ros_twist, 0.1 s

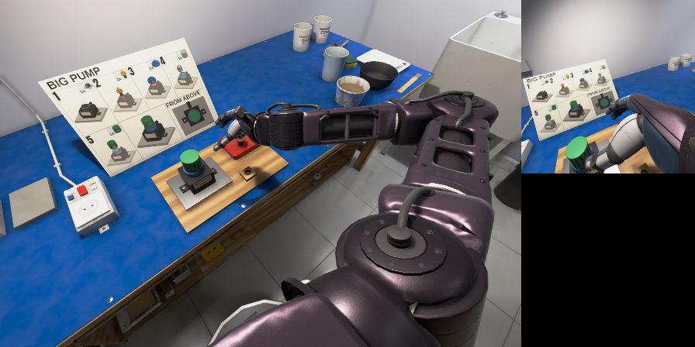R 484 -203 214, 46 63 -63, 81 -58 0, 69, tips 13 -1 105, 20 80 105, 5 80 105, -9 34 55, -18 33 50. Base. Camera 109 -47 580, 48 -36 -80, -60 -80 0

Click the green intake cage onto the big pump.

twist: {linear: {x: 0.000, y: -0.001, z: 0.007}, angular: {x: 0.00, y: 0.00, z: 0.00}}
gripper: {position: 0.069}
thumb: {thumb_x: 0.000, thumb_y: 0.000, thumb_z: 0.000}
index: {index_x: 0.000, index_y: 0.000, index_z: 0.000}
middle: {middle_x: 0.000, middle_y: 0.000, middle_z: 0.000}
ring: {ring_x: 0.000, ring_y: 0.000, ring_z: 0.000}
little: {little_x: 0.000, little_y: 0.000, little_z: 0.000}
cmd_vel: {linear: {x: 0.000, y: 0.000}, angular: {z: 0.00}}
